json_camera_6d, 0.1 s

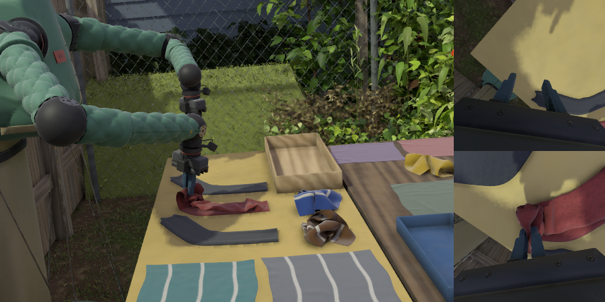R -120 123 1924, -7 93 36, 79 28 -55, 8. L -121 -80 2314, 7 96 28, 61 18 -77, 50. Base. Camera 679, -8 -96 -27
{"right": {"position": [-0.120, 0.123, 1.924], "rotation": [0.615, -0.246, 0.749, 0.785, 0.276, -0.554], "gripper": 0.008}, "left": {"position": [-0.121, -0.080, 2.314], "rotation": [0.791, -0.225, 0.570, 0.608, 0.178, -0.774], "gripper": 0.050}, "base": [0.000, 0.000, 0.000]}

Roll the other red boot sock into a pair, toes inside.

{"right": {"position": [-0.115, 0.121, 1.918], "rotation": [0.587, -0.247, 0.771, 0.785, 0.404, -0.469], "gripper": 0.001}, "left": {"position": [-0.121, -0.080, 2.315], "rotation": [0.791, -0.225, 0.569, 0.608, 0.178, -0.774], "gripper": 0.050}, "base": [0.000, 0.000, 0.000]}
